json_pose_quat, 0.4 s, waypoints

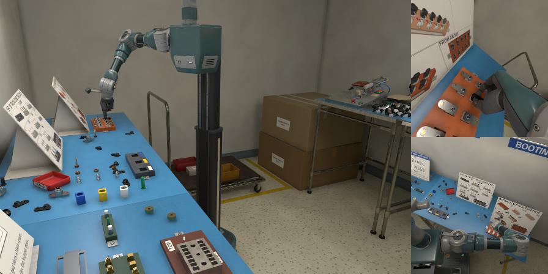R 209 -550 948, 1 1 -100, -43 -90 -1, 1, tips 16 36 124, 16 59 125, 7 45 63, -10 43 56, -22 41 51. Base. Camera 1176 1066 1389, -72 -62 -30, -65 76 1
{"arm": {"position": [0.209, -0.550, 0.948], "rotation": [0.005, -0.975, 0.222, -0.004], "gripper": 0.001, "thumb": [0.016, 0.036, 0.124], "index": [0.016, 0.059, 0.125], "middle": [0.007, 0.045, 0.063], "ring": [-0.010, 0.043, 0.056], "little": [-0.022, 0.041, 0.051]}, "base": [0.000, 0.000, 0.000]}

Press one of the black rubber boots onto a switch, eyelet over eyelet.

{"arm": {"position": [0.209, -0.551, 0.947], "rotation": [0.006, -0.975, 0.222, -0.003], "gripper": 0.000, "thumb": [0.017, 0.047, 0.121], "index": [0.018, 0.048, 0.122], "ring": [-0.011, 0.042, 0.056], "little": [-0.021, 0.041, 0.052]}}
